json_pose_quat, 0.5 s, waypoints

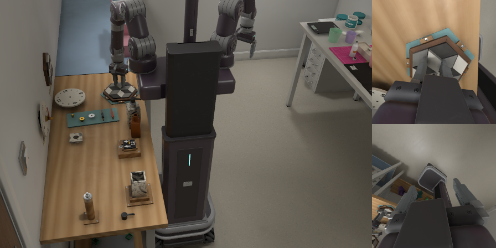R 246 -365 276, 0 0 -100, -68 -73 0, 94. L 373 290 43, 0 0 -100, -50 -87 0, 35. Base. Camera -1517 343 1336, 74 -18 -64, -19 -98 5
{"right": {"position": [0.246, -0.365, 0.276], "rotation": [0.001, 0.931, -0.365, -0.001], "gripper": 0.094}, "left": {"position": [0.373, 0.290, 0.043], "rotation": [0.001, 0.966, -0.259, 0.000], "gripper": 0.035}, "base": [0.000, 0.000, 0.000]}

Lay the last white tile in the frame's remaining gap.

{"left": {"position": [0.374, 0.290, 0.038], "rotation": [0.000, 0.966, -0.259, 0.001], "gripper": 0.027}}
